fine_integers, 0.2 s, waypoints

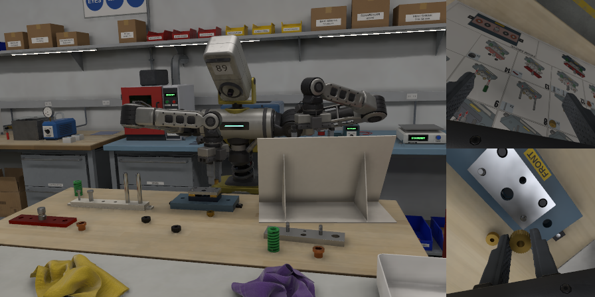R 322 -30 106, 0 0 -100, -88 47 0, 24. L 270 300 207, 0 0 -100, -33 95 0, 110. Base. Camera 1576 312 467, -95 -23 -19, -23 97 -4
32245,-2992,10615,-16152,26885,13,2430,26996,30048,20710,-5200,30962,49,11000,0,0,0

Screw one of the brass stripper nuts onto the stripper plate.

31056,-3691,10115,-17693,25989,-51,0,27030,30030,20709,-5200,30961,61,11000,3,-8,-3
